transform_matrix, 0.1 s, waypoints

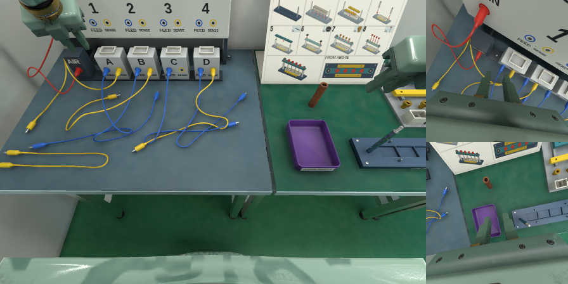R 466 -344 211, 34 0 -94, 0 -100 0, 26. L 669 373 166, 34 10 -94, 28 -96 0, 26. Base. Head 0 59. Camera 155 0 507, 51 0 -86, 0 -100 0
right matrix: 0.939 -0.003 0.344 0.466 -0.003 -1.000 0.001 -0.344 0.344 -0.002 -0.939 0.211; gripper: 0.026
left matrix: 0.898 0.283 0.336 0.669 0.265 -0.959 0.098 0.373 0.350 0.001 -0.937 0.166; gripper: 0.026
base: 0.000 0.000 0.000
head: 0.002 1.030

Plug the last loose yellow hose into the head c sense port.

right matrix: 0.941 0.004 0.339 0.466 0.001 -1.000 0.007 -0.344 0.339 -0.006 -0.941 0.211
left matrix: 0.846 0.436 0.308 0.642 0.409 -0.900 0.151 0.395 0.343 -0.002 -0.939 0.193
head: 0.011 1.022
